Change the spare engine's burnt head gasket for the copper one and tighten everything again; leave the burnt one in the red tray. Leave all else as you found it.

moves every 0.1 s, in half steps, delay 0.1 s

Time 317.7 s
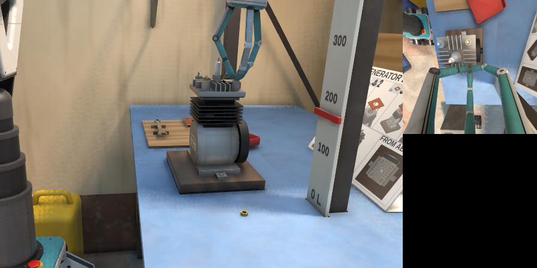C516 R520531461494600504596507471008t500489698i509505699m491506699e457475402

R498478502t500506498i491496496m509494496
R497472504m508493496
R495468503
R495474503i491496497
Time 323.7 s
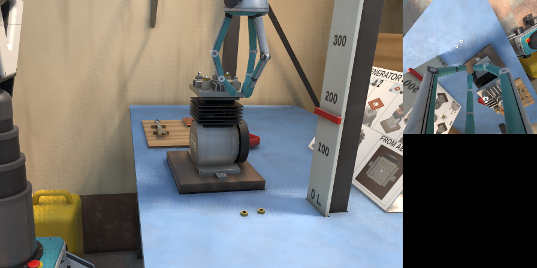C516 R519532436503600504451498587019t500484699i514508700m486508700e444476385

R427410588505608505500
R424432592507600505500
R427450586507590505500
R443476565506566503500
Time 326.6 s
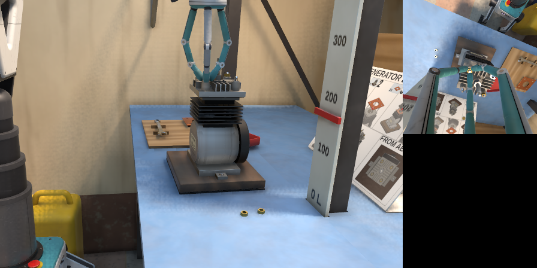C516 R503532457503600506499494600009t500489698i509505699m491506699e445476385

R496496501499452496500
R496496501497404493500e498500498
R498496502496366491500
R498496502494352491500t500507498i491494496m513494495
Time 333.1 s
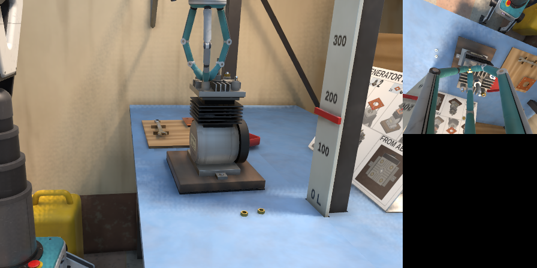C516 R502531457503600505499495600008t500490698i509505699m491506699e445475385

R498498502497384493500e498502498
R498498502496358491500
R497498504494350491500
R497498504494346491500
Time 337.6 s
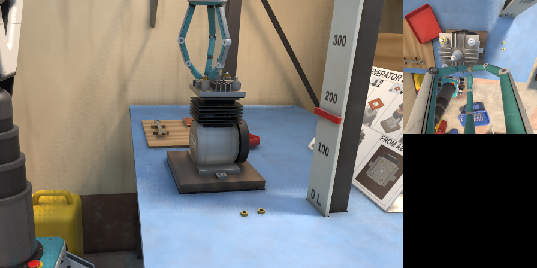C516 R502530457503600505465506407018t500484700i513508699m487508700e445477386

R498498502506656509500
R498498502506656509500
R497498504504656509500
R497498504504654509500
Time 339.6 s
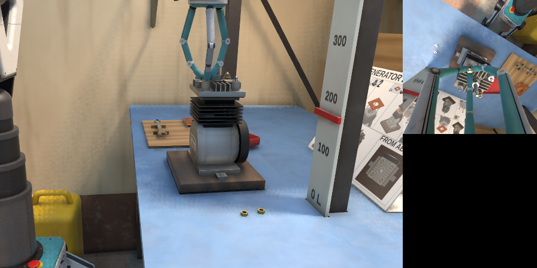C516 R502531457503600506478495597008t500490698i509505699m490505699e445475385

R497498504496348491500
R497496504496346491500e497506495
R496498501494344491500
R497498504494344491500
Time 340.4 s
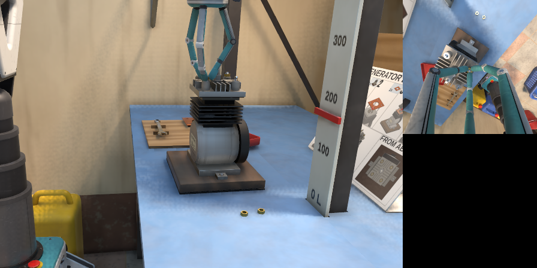C516 R502531457503600505407505464008t500489699i509505699m491505699e445477386

R496496501496344489500
R495498503496344489500
R496498501496346491500e498504498
R497498504494346491500i485494494
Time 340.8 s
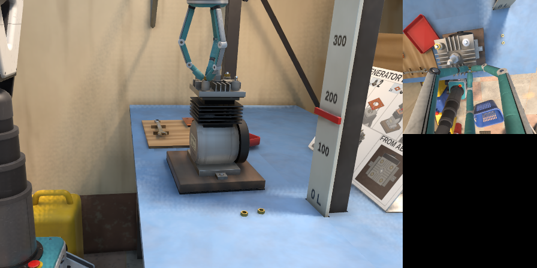C516 R502531457503600506468507406008t500489699i510505699m491505699e445477385

R497496504494344491500
R497496504494344491500
R498496502496344491500
R498498502496344491500e498502498
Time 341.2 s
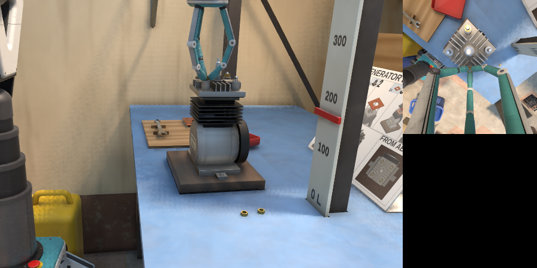C516 R503531457503600506552503414008t500490698i509506699m491505699e445478386

R496498501496344491500
R496496501494344491500
R496496501494346491500
R498498502496354491500t500507498i489494496m511494496
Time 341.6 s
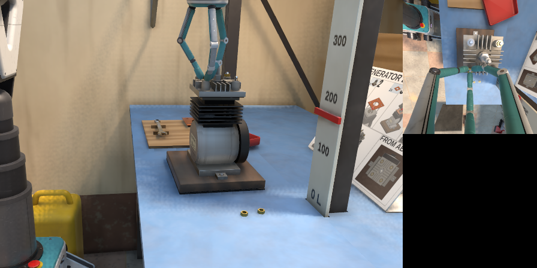C516 R502531457504600506599497484008t500490698i509506699m491505699e445478386

R498498502497394493500t500502500i496498499m504498499
R498498502498438498500t500499500i501500500m500500499
Rt500499500i501501500m499500500
R497498504498492500500t500498500i501501500m499501500
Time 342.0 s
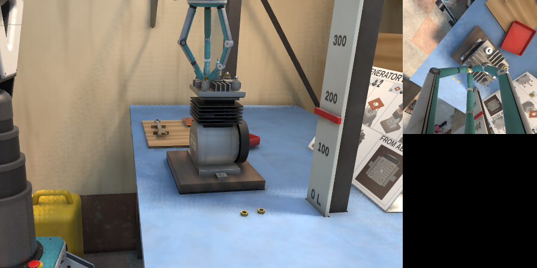C516 R502531457504600506588494548010t500489699i510507699m490506699e445479386

Rt500498500i501500500
hold
Rt500500499
R498496502500508500500
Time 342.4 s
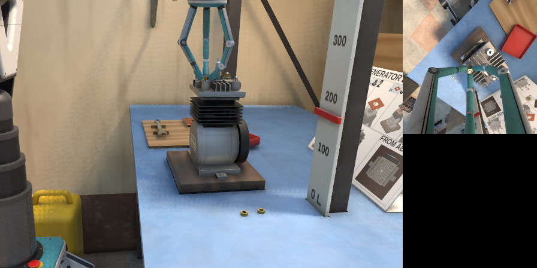C516 R502531457503600505586494551014t500487699i511507699m488507699e446479386

R498492502502548502500e495496495
R498490502503596505500m500500499e496492497
R498490502505632507500e496492497
R498494502507648507500t500499501i501501500m499501500e495496495
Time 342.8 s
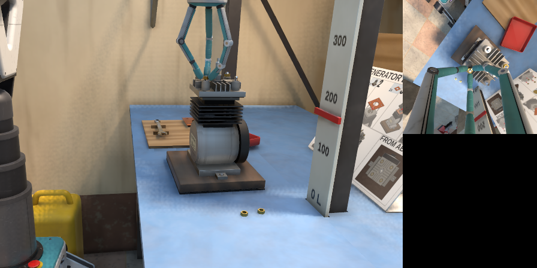C516 R502530457503600505595495532014t500487698i511507699m489507699e445478386

R498496502506652509500t500498501i502501500m498501501
R498498502506654509500t500498501
R496498501504656509500t500498501
R498498502504656509500m499500500
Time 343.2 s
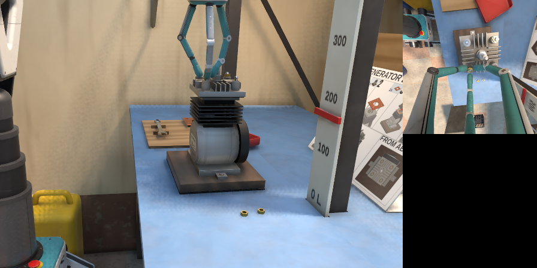C516 R502530457503600506587500451017t500486699i513508699m487508699e445477386

R498498502504656509500e495494495
R498498502504654509500
R498496502504656509500
R497496504505656507500
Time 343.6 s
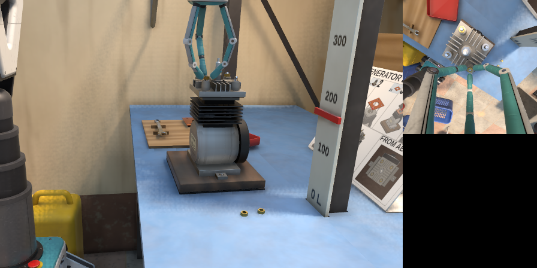C516 R502530457503600506518505402019t500484700i513508699m486508699e445477386

R497496504505656507500
R498498502505654507500
R498498502506654509500e493496493
R498498502506656509500
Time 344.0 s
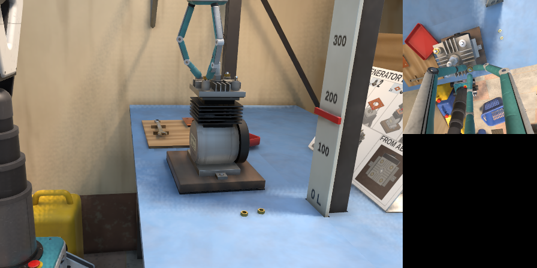C516 R502530457504600506436507423019t500484700i513508699m486508699e445476386

R498496502506656509500
R497496504504656509500
R497496504504656509500
R497498504504654509500e496492497
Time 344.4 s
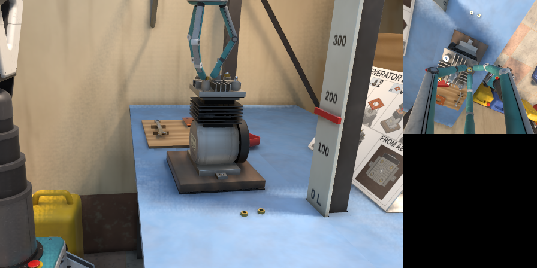C516 R502530457504600506400504499019t500484700i513508699m486508699e445475385

R498498502504654509500
R498498502504656509500t500503500i498499500m502499500
R498502502506656509500t500505500i496497500m504498500
R498506502504648509500t500505500m504498500
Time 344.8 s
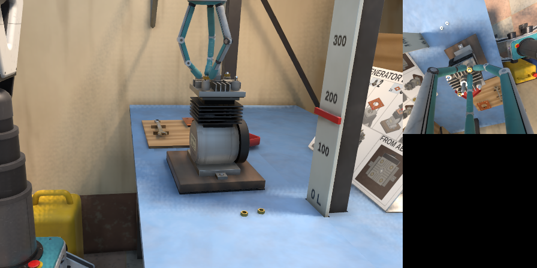C516 R502530457504600506435498576018t500485700i513508699m487508699e444474385

R498506502505606507500t500501500i500499500m500499500
R496504501501560504500t500505498i495498498m505497498
Rt500509496i489495495m511493495
R498498502500508500500t500512495i485492494m516491493
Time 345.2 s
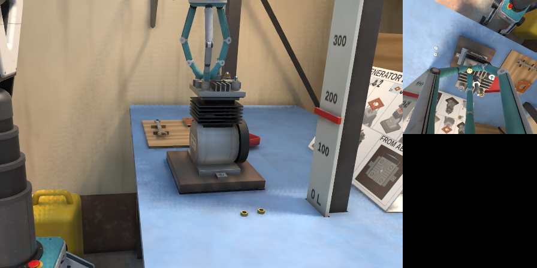C516 R502531457503600506495494600012t500488700i511506699m489506699e444475385

Ri487491494
Ri488491495
Rt500509497
R497496504498474498500
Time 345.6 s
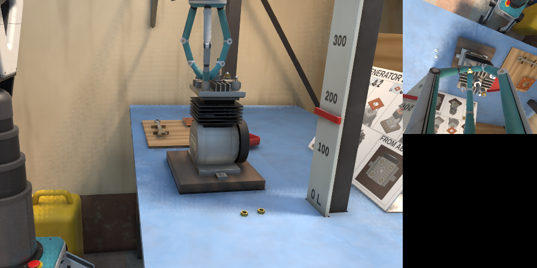C516 R502531457503600506499494600008t500490698i509505698m490506699e444475385

R497496504497428495500
R497496504495384493500e498502498
R497496504496358491500
R496496501496348491500
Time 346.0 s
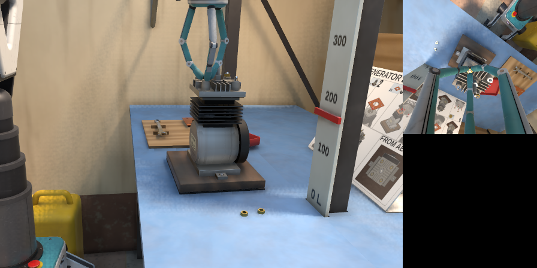C516 R503531457503600506469496595008t500489698i509505698m490506699e445475385

R496496501496346491500i487494495
R496496501494346491500
R497496504494344491500e498504498
R497496504494344491500
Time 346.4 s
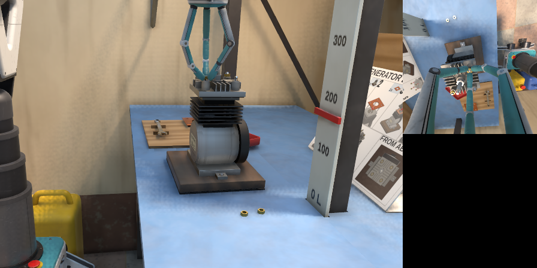C516 R502531457503600506408501539008t500489699i509505698m491505699e445476385

R497496504496344491500
R495498503496344491500
R496496501496344491500e498504498
R496496501494344491500
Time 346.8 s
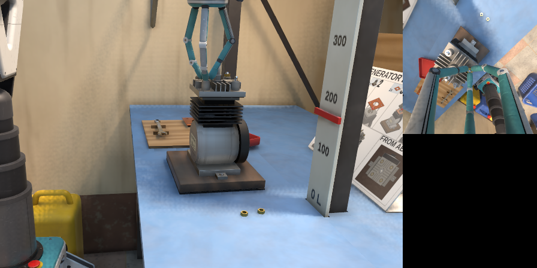C516 R503531457503600506411505454008t500489699i509505698m491505698e445476386

R495496503494346491500
R495496503496346491500
R496496501496344491500
R498496502496344491500i485493494m512492495e498504498
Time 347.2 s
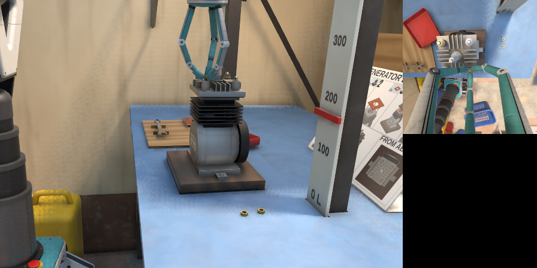C516 R502531457503600505478506403008t500489699i510505699m492506698e445477386

R498496502496344491500
R496496501496344491500
R496496501496344491500
R496496501494344491500e498506498
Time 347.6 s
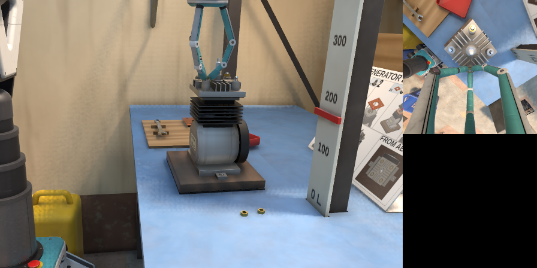C516 R503531457503600506561503420008t500490699i510505699m491506698e445477386

R495496503494346491500
R495496503494346491500
R498496502496344491500e498504498
R498496502495370493500t500504498i493496497m507495497
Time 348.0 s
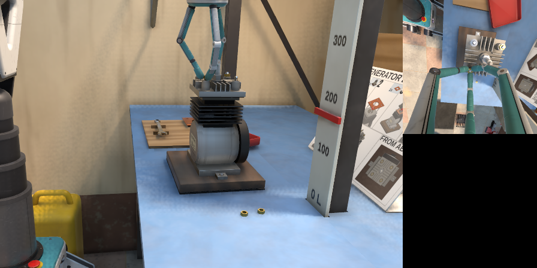C516 R502531457503600505600497495008t500490698i509506699m491506698e445478386

R498496502497416495500t500499500i500499500m501500500
Rt500499500i501500500m500501500
Rt500498500i502501500m499501500
hold
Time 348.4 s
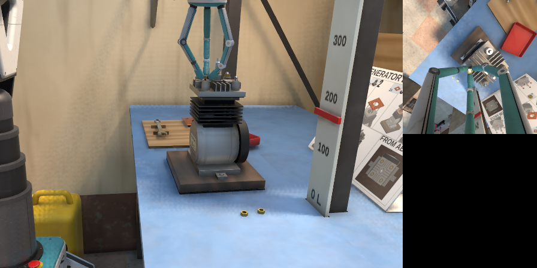C516 R502531457503600505587494550011t500488698i510506699m489507699e445478386

hold
R498496502502526500500
R498492502503572505500
R498490502505616507500
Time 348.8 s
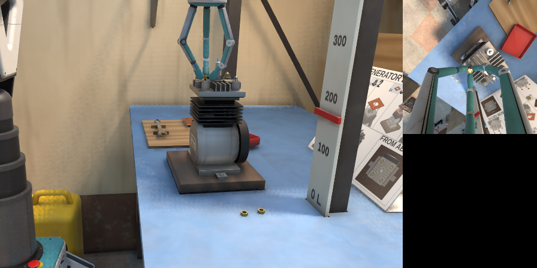C516 R502531457503600505587494549014t500487698i512507699m489507699e445478386

R498492502504642509500t500499500e496492497
R498494502504650509500t500498500i501500500m499500500
R496496501505654507500t500498501i502501501m498500501
R496498501505654507500t500498501
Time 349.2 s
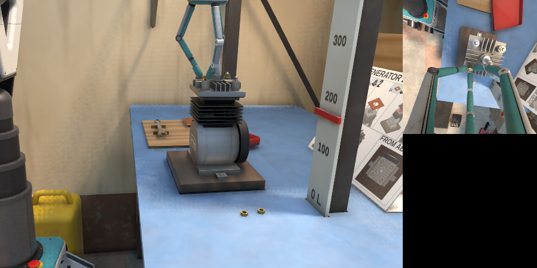C516 R502530457503600506598498481014t500486698i512507699m489507699e445477386

R498498502504656509500
R498498502506656509500
R497498504506656509500m499500500e495494495
R498498502504656509500
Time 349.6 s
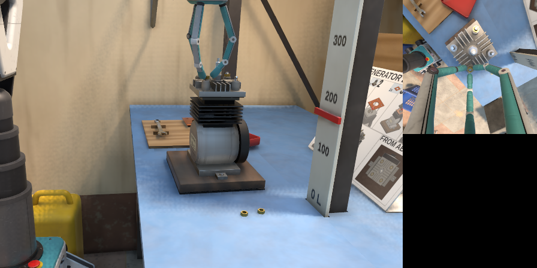C516 R502530457503600506549503413018t500484699i513508700m487508700e445477386

R498496502504656509500
R497496504504654509500
R497496504504654509500
R498498502504654509500
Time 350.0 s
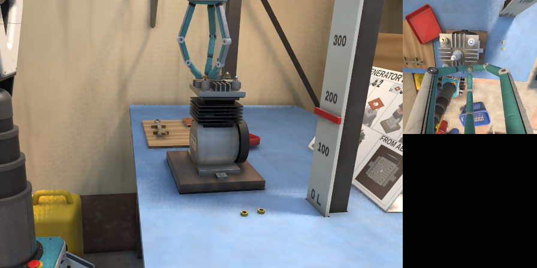C516 R502530457503600506465507407018t500484699i513508700m486508700e445476386

R498498502504656509500e495494495
R498498502505656507500
R498496502505656507500
R497496504504656509500
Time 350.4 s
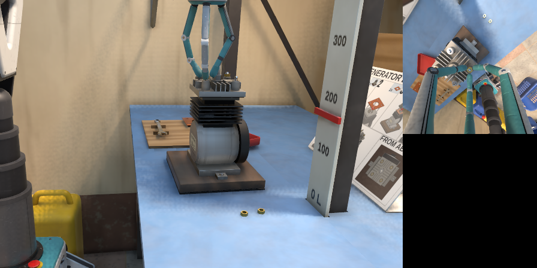C516 R502530457503600506406505467018t500484699i513508700m486508700e445475386

R498496502506656509500
R498498502506656509500
R498498502504656509500e495494495
R498500502504654509500t500504500i495497500m505498500
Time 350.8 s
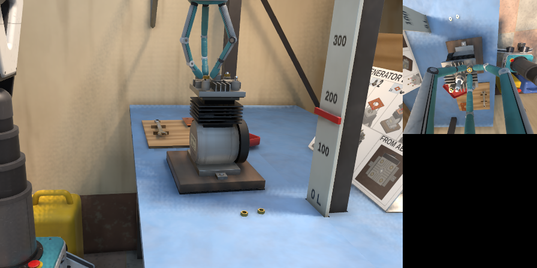C516 R502530457503600506414500551018t500484699i513508700m486508700e445475385

R497504504504654509500
R497506504505628507500t500504500m505498500
R498504502503584505500t500502499i497498498m503498498
R498502502t500507497i491495496m509493496
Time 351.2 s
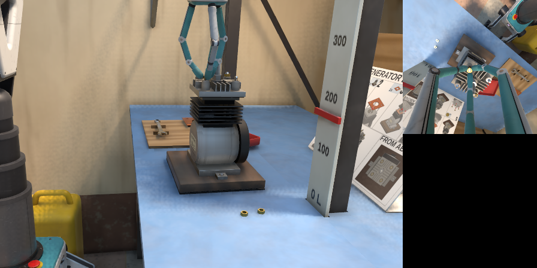C516 R502530457504600506481495598012t500487700i510506700m490507700e444474385

Rt500510496i487493494m513490493
Rt500507497i490495496m510492495
Rt500506498m510493496
R498498502500492500500
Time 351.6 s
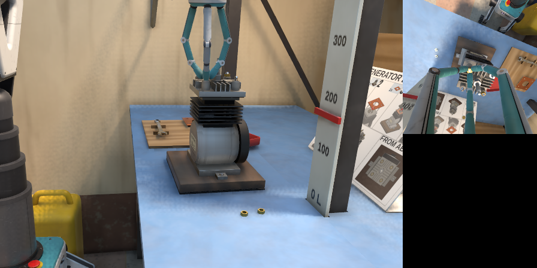C516 R502531457504600506499494600009t500489698i509505699m490506699e444474385

R498498502498452498500
R498498502497404495500
R498498502496368491500e498504498
R498498502494352491500
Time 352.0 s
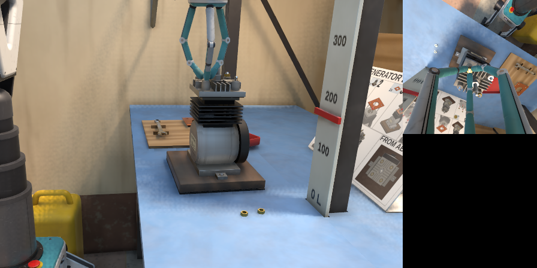C516 R502531457503600506478495597009t500489698i509505699m490506699e444475385

R498496502494348489500t500508498i490494496m512493495
R498498502494346491500t500509497i488493495m514492494
R498498502494344491500t500510497i486492495m515491494
R497498504494344491500e498502498
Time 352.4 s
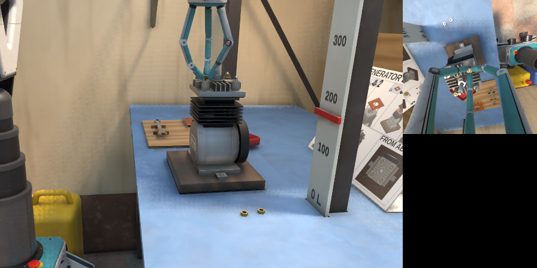C516 R502531457504600506413500549009t500489698i509505699m490506699e445475385

R497496504496344491500i487493495
R497496504496344491500
R497498504496344491500
R497498504496344491500
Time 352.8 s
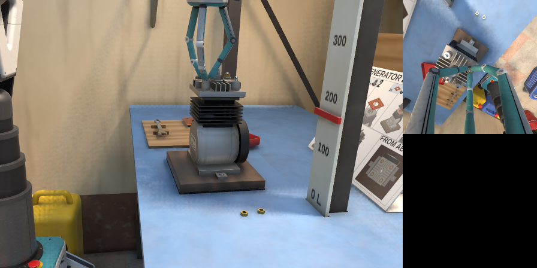C516 R502531457503600506411505454008t500488699i509505699m491505699e445476385

R497498504494346491500e498504498
R497498504494346491500
R495496503494344491500
R495498503496344491500
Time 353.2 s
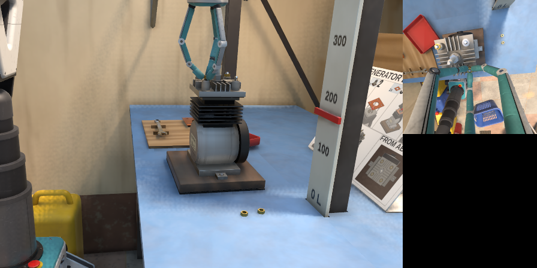C516 R503531457503600505467506406008t500489699i509505699m491505699e445476386

R495498503496344491500t500510496i485493494m513491494
R496498501496344491500e498504498
R496496501496344491500
R496496501494344491500
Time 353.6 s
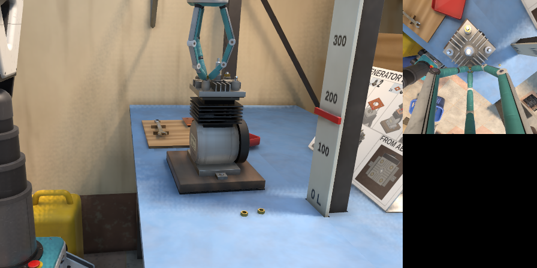C516 R503531457504600506552503414008t500490698i509506699m491506699e445477386

R496496501494344491500
R496496501494344491500
R496498501496346491500e500504500
R498496502495354493500
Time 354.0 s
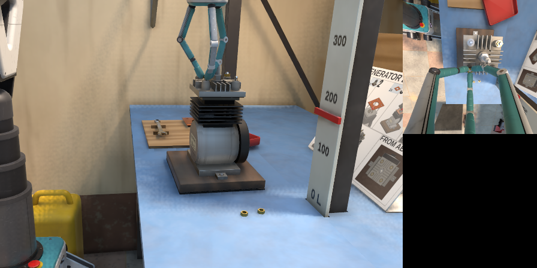C516 R502531457504600506599497485008t500490698i509506699m491506699e445478386

R498494502497394493500
R498490502497440495500
R498486502498476498500
R498480502
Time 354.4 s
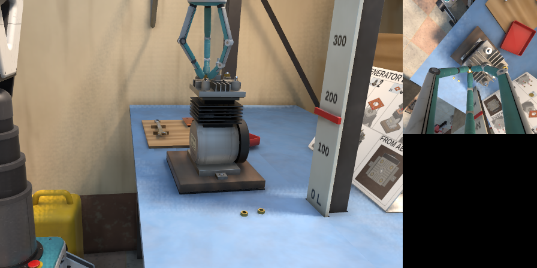C516 R502530457504600506588494548008t500490698i509505699m491506699e445478386

R497472504
R497468504
R498474502
hold
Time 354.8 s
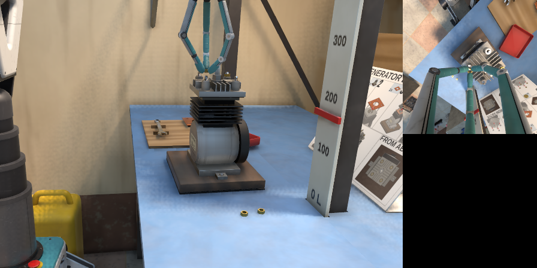C516 R502527457504600506586494551008t500490698i509505699m491506699e446477386

R498492502
hold
hold
hold
R498484502
